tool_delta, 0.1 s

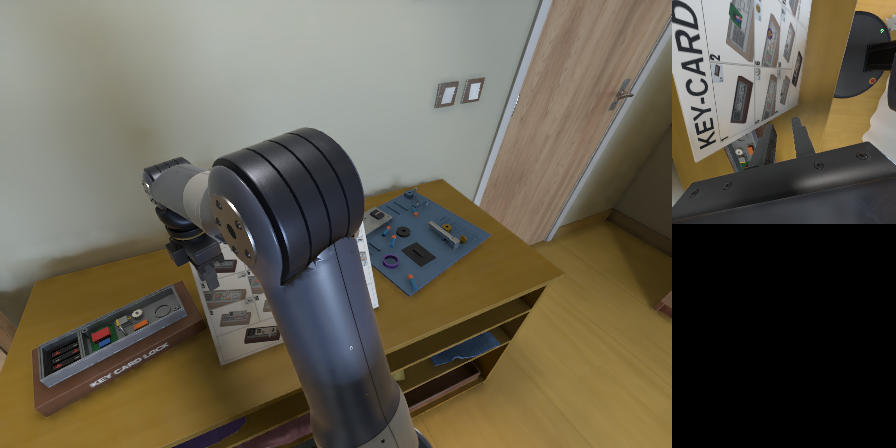R -255 493 424, 0 100 -1, 71 -1 -70, 25. Base. Camera 734, 0 64 77, 100 0 0

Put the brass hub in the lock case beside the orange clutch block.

R500501500500500500500 B490446501
